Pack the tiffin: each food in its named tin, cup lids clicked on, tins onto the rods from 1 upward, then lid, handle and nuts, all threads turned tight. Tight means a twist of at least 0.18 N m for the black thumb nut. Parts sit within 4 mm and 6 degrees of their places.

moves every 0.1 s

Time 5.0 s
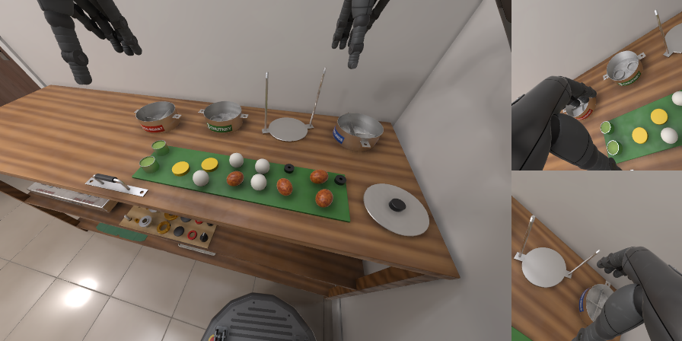C550 R542528348500600500509500600096t515488623i521606624m504606625r487607622l472604602e589529287 L445522322501600500491500400096t515512623i521394624m504394625r487393622l472396602e383514266 E505538

R501499499 L501499499
Rm500498500
Ri498500500m500481499r500489501l500498501
Ri496500500m500456485r500458494l502476507
Ri495500500m502446462r502437467l506446496
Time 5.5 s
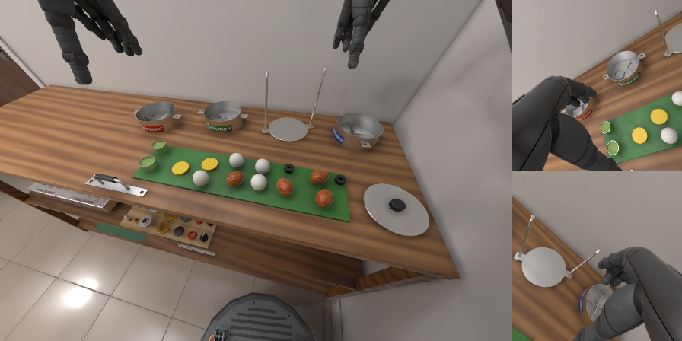C550 R542528348500600500509500600085t515488623i518605624m504570616r487575619l473587608e589529287 L445522322501600500491500400096t515512623i521394624m504394625r487393622l472396602e383514266 E505538

Rm502461457r503451448l507440468
Ri498500500m502484471r502479458l505464455
Rl501490466
Rm500499494l500501485
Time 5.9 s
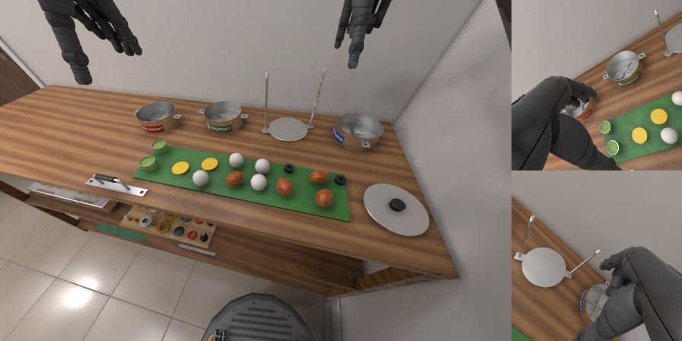C550 R542528348500600500509500600072t515488623i515605624m506544579r490539570l478538564e589529287 L445522322501600500491500400096t515512623i521394624m504394625r487393622l472396602e383514266 E505538

Ri500499500m500500495r500501495
R500491498t500506501i500494501l501501497
R500480498t500511501i500489501e496480495
R500466498t500512501i500486501l500500499e493466489
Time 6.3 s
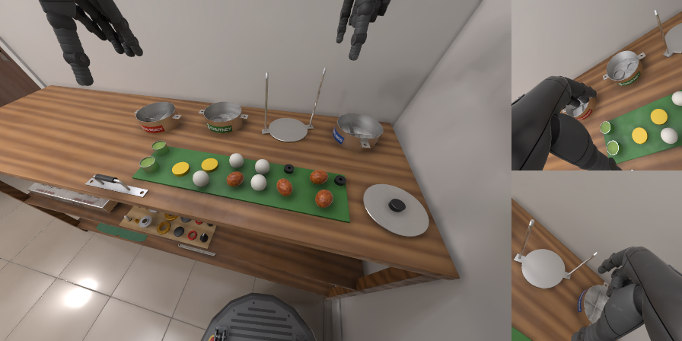C550 R542523348500600500509500600058t515496624i515596625m506544574r490540566l479539560e588526286 L445522323501600500491500400096t515512623i521394624m504394625r487393622l472396602e383514266 E505538

R502455498t500513500i500487500e486460488
R501458499t500507500i500494500e480467492
R500465499t500506500i500496500
R501480499t500505500i500495500
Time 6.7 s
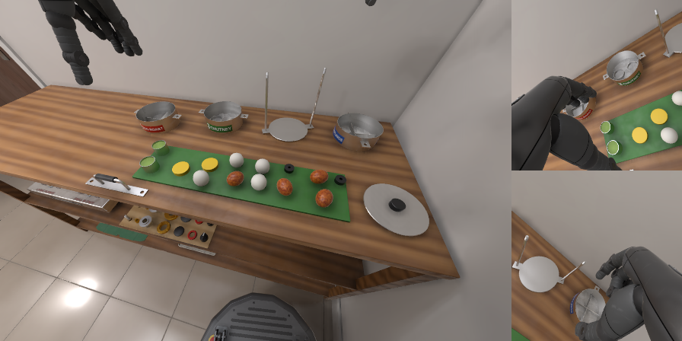C550 R542506348500600499509501600043t515507624i515586625m506544574r490540566l478539560e582511282 L445522323501600500491500400096t515512623i521394624m504394625r487393622l472396602e383514266 E505538

R502491499t500512500i500487500m500500497r500500498l501500498
Rt500503500i500497500m500499500r501500500l501500500
Rt500498500i500504500m500500501r500500501
Rl500500501
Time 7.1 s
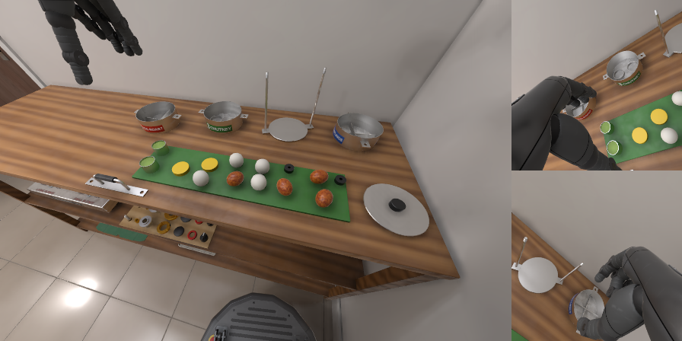C550 R542505348500600500509500600038t515510624i515582625m506543574r490540566l479539559e580509281 L445522322501600500491500400096t515512623i521394624m504394625r487393622l472396602e383514266 E505538

hold
hold
R501498498
hold
hold
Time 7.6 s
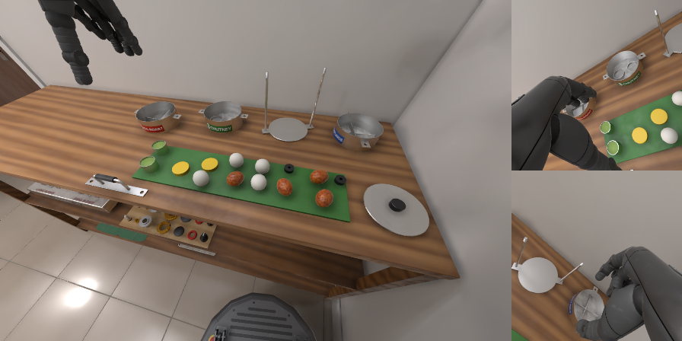C550 R542505348500600500509500600040t515509624i515584625m506544574r490540566l479539560e580509281 L445522322501600500491500400096t515512623i521394624m504394625r487393622l472396602e383514266 E505538

R501499498
hold
R502498498 L501498498
R501492497e496499502 L501492497e501502507
R501484496501500500500e492495503 L501484496501500500500e503500511
R500477496e489489501 L501477496e505494511
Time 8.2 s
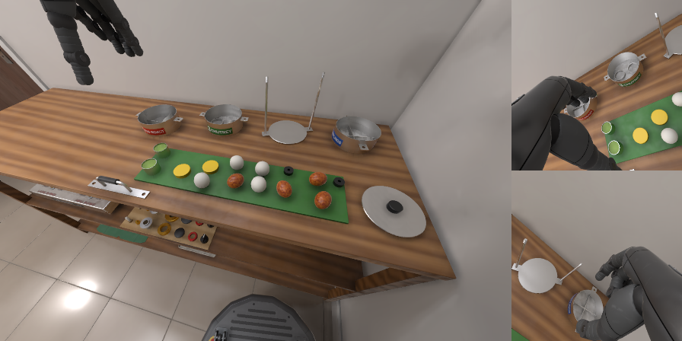C549 R542505349500600500509500600040t515509624i515584625m506544575r490540566l479539560e579511283 L445521323501600501491501400096t515512623i521394624m504394625r487393622l472396602e384517270 E505538

R501473496e486483499 L500473497e507490511
R501471498e486479498 L501472498e508487509
R501477499e489481497 L501476499e506486506
R501481500e492483497 L501479500e505486503
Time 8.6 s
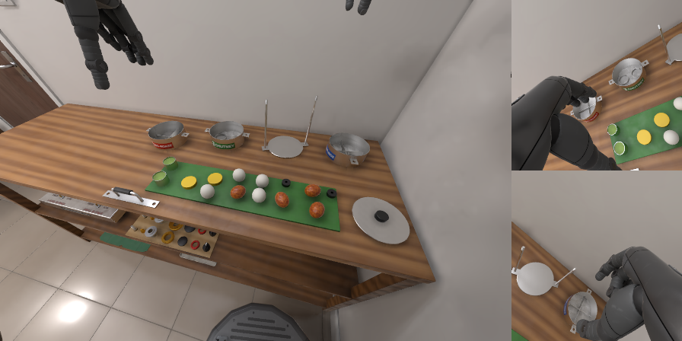C546 R543505355500600501509499600040t515509624i515584625m506544575r490540566l479539560e574514289 L445522330501600501491501400096t515512623i521394624m504394625r487393622l472396602e387523281 E505538

R501482500e493484497 L501481500e504487503
R501480501e491482497 L502479500e505487504
R501478500e491481497 L502478500e506486504
R501479500e491481498 L501479500e506487505
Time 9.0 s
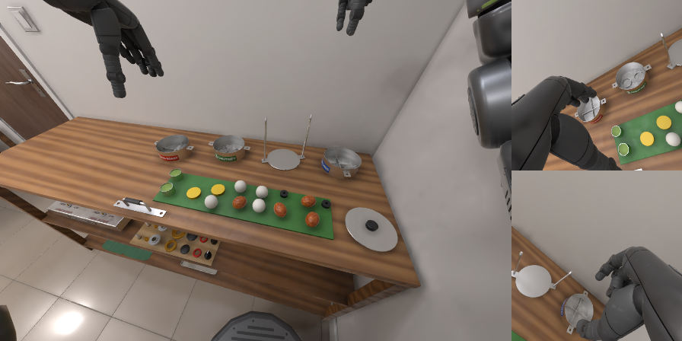C543 R544508361500600500509500600040t515509624i515584625m506544575r490540566l479539560e571517293 L446524336501600501491501400096t515512623i521394624m504394625r487393622l472396602e390528288 E505538

R502483501e492485499 L501483501e506490505
R501490501500500500500e494492501 L501489501e505495506
R501498501e496499503 L502496501e505502508
R501500500e497502502 Le503504507
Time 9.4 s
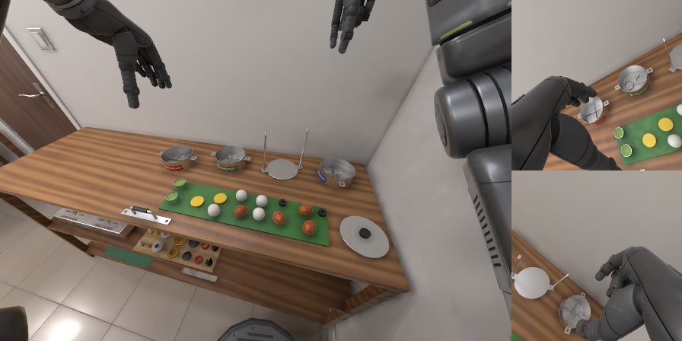C541 R544512366500600500509500600040t515509624i515584625m506544575r490540566l479539560e569522298 L447528341501600501491501400096t515512623i521394624m504394625r487393622l472396602e392534294 E505538

hold
R501497498500500500500 L501497498500500500500
R501497497
B500501501
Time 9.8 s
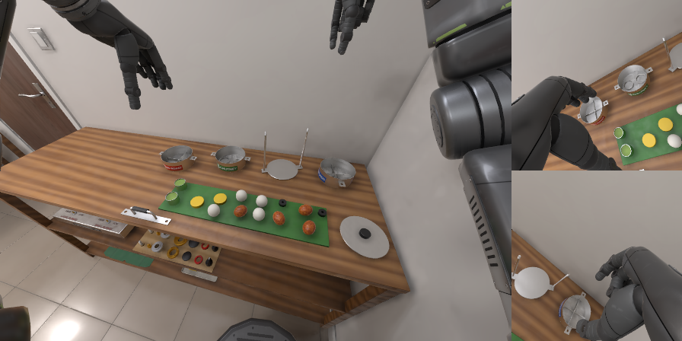C541 R544512366500600500509500600040t515509624i515584625m506544575r490540566l479539560e568522297 L447528341501600500491500400096t515512623i521394624m504394625r487393622l472396602e393535295 E505538

B503506505
B508515512
B512526521
L494501502 B517537529
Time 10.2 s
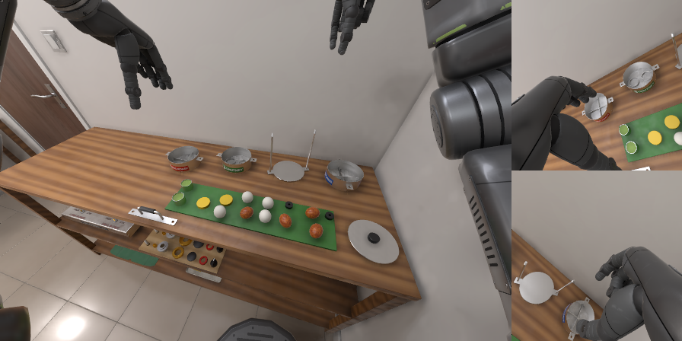C541 R544512366499600500509500600040t515509624i515584625m506544575r490540566l479539560e566522299 L446528341500600501491501400096t515512623i521394624m504394625r487393622l472396602e391535296 E505538

B521546535
B523552540
B524556544
B525559547
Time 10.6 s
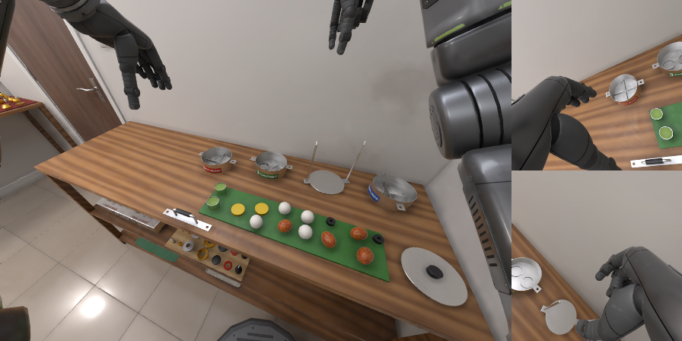C542 R544512366500600500509500600040t515509624i515584625m506544575r490540566l479539560e568522297 L446528341501600500491500400096t515512623i521394624m504394625r487393622l472396602e393535294 E505538

B526559547
B526558546
B524554543
B522549539
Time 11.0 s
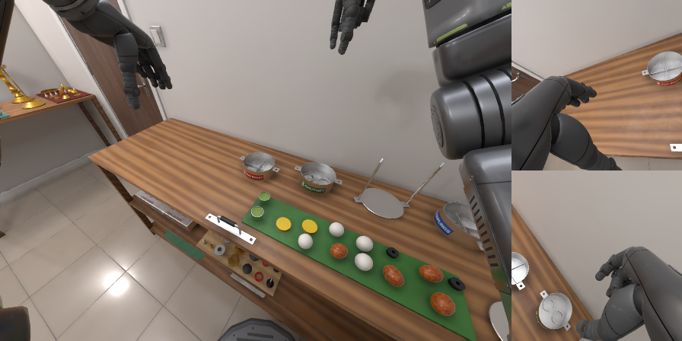C542 R544512366500600500509500600040t515509624i515584625m506544575r490540566l479539560e569522297 L447528341501600500491500400096t515512623i521394624m504394625r487393622l472396602e393535294 E505538

B519543534
B516535527
B511525520
B507514511
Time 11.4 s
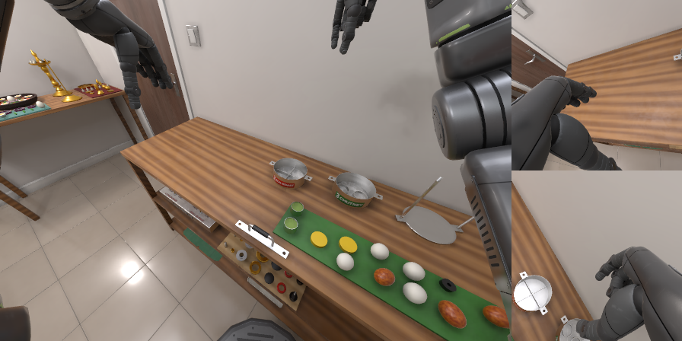C542 R545512365501600500509500600040t515509624i515584625m506544575r490540566l479539560e571522297 L447528340501600500491500400096t515512623i521394624m504394625r487393622l472396602e395534294 E505538

hold
hold
hold
hold
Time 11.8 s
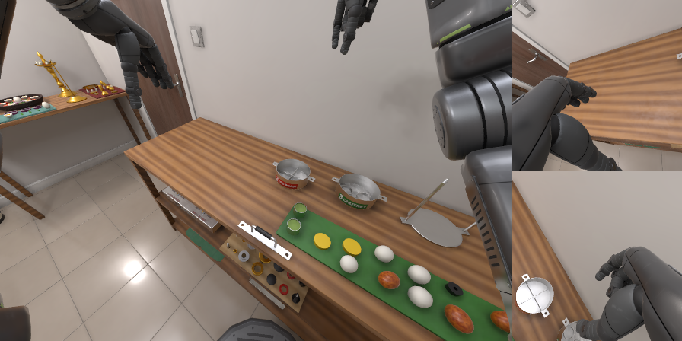C541 R545512366500600500509500600040t515509624i515584625m506544575r490540566l479539560e569522298 L447528340500600500491501400096t515512623i521394624m504394625r487393622l472396602e393534295 E505538

hold
hold
hold
hold
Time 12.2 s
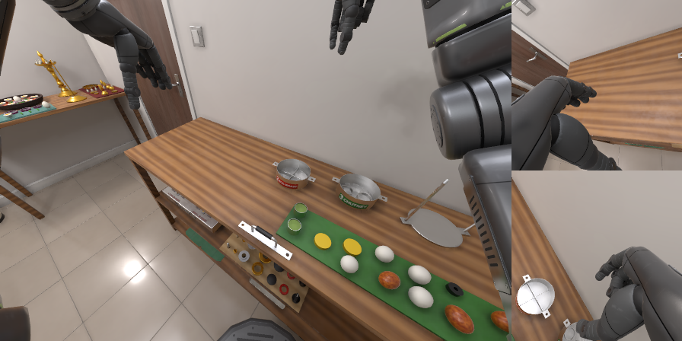C541 R544512366500600500509500600040t515509624i515584625m506544575r490540566l479539560e569522297 L446528341501600500491500400096t515512623i521394624m504394625r487393622l472396602e393535294 E505538

hold
E495500
R500499499 L500499499 E475500
E444500
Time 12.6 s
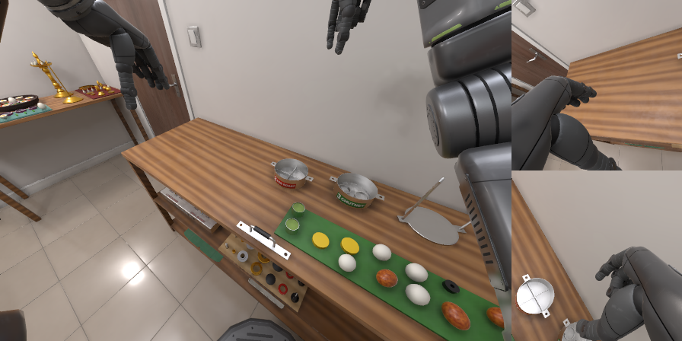C541 R540512367500600500506500600040t515509624i515584625m506544575r490540566l479539560e566522299 L443528339501600500494500400096t515512623i521394624m504394625r487393622l472396602e391535292 E504538

E409500
E382500
E368500
E370500
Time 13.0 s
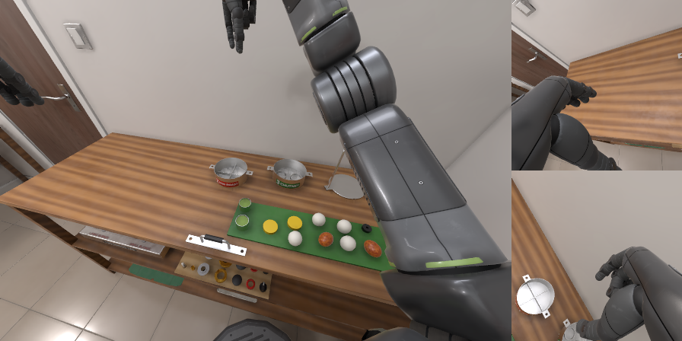C541 R477512371500600500463500593040t515509624i515584625m506544575r490540566l479539560e530522321 L401528305501600501537500407096t515512623i521394624m504394625r487393622l472396602e374535239 E478538

E388500
E421500
hold
hold
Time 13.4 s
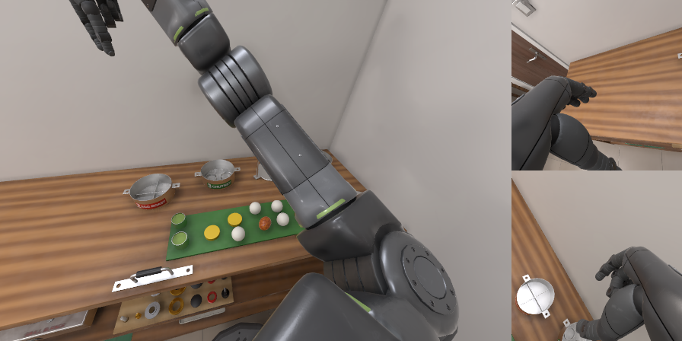C540 R423512352500600500430500571040t515509624i515584625m506544575r490540566l479539560e491522326 L379529261500600501570500429096t515512623i521394624m504394625r487393622l472396602e380535190 E455538

hold
hold
hold
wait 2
R513507501500498500500e512509515
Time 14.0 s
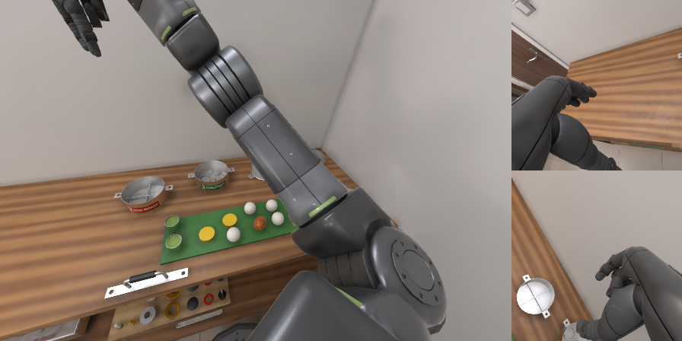C540 R420512350500600500428500570040t515509624i515584625m506544575r490540566l479539560e489522325 L378529258500600501572500430096t515512623i521394624m504394625r487393622l472396602e381535187 E454538

R525516502500496500500e525519529
R539526505500493500500e541527539
R548532505500490500500e556529541
R554537504499487500500e568524537
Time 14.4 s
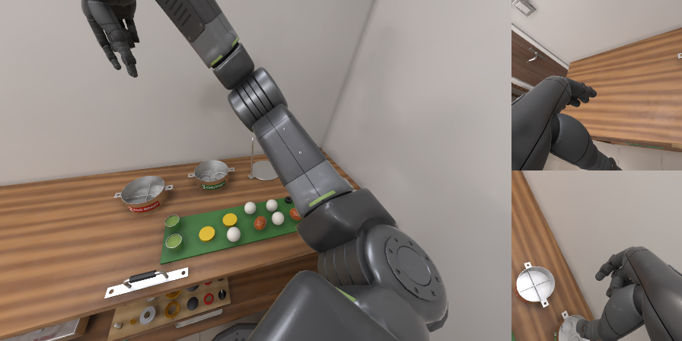C540 R435522351500600501422499562040t515509624i515584625m506544575r490540566l479539560e506532341 L379529258500600501572500430096t515512623i521394624m504394625r487393622l472396602e381535187 E454538

R555538503499485500500e577522529
R555539503499483500500e576525521
R556539503499482500500e571531512
R555540503498481499500e564536505
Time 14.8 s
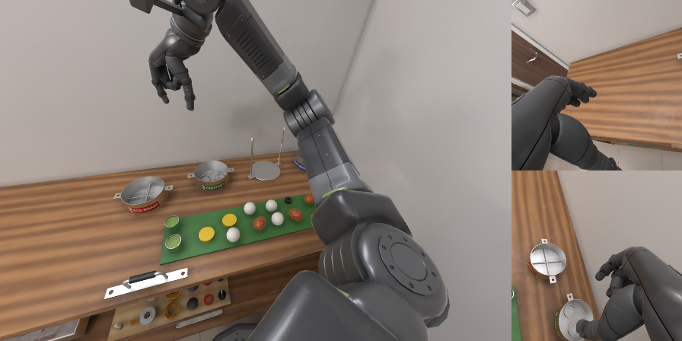C540 R457540353499600501409499542040t515509624i515584625m506544575r490540566l479539560e537544350 L378529258500600501572500430096t515512623i521394624m504394625r487393622l472396602e380535187 E454538

R554539504499480499500e562533498
R554538504499479500500e565528490
R555539503499478500500
R556537503500477500500
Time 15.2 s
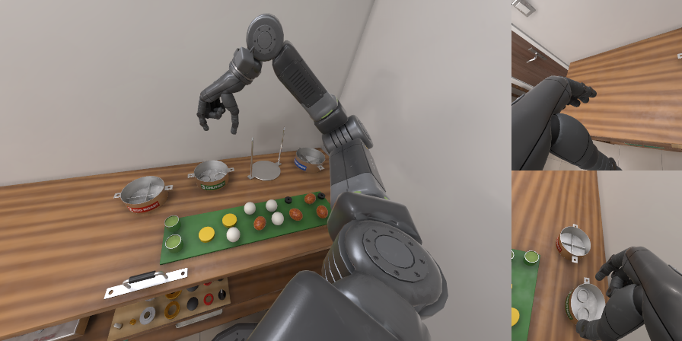C540 R480557355500600500401500512040t515509624i515584625m506544575r490540566l479539560e565556346 L378529258500600501572500430096t515512623i521394624m504394625r487393622l472396602e380535187 E454538

R555538503500478500500
R554538503500478500500
R552537503500478499500
R552537503500478499500
